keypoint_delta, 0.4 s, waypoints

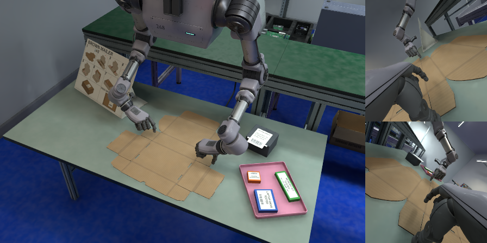R -162 1072 1186, 21 97 -13, 82 -25 -51, 54, tips 15 -3 124, 24 90 125, 5 43 74, -11 40 66, -27 38 59. L 112 1074 1017, -19 97 12, 83 23 -51, 54, tips 15 3 124, 24 -90 125, 5 -43 74, -11 -40 67, -27 -38 59. Base. Camera 1112, 1 65 76, 100 -1 0

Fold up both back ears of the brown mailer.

R500503508510494495475509516t500518485i499489486m500499501r500500500l500500501 L512503502488494507523507486t500482485i499511486m500500501r500500500l500500500 B500500500
